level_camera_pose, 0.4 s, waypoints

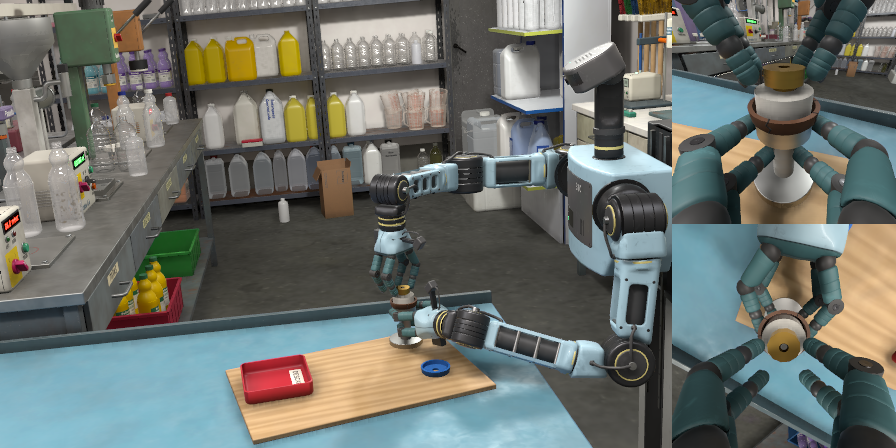R 82 627 1687, 0 100 0, -74 1 -68, 36, tips 18 -26 131, 19 26 131, -19 24 131, -19 -24 131. L 99 697 1667, -52 18 84, 85 1 53, 45, tips 19 31 130, 19 -31 131, -19 -16 130, -19 16 130. Base. Camera 771, -2 27 96, 100 8 0
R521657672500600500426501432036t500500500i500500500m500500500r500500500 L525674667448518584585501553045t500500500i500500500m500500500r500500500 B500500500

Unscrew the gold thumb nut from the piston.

R522657672501600500405500468035m500501500r500498500 L525674667448517584585501553031t500472490i500544479m500539474r500463477
